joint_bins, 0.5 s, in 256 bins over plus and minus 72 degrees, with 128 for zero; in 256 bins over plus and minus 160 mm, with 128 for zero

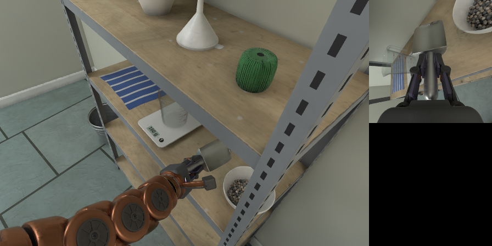R joints 61 7 19 27 70 6 109, 407 -551 133, 79 -42 -45, -60 -35 -72, 18. Torso joints 478. Camera 56 -535 665, 69 5 -73, 10 -99 4

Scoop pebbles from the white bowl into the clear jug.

130 128 121 126 141 130 165 0 128
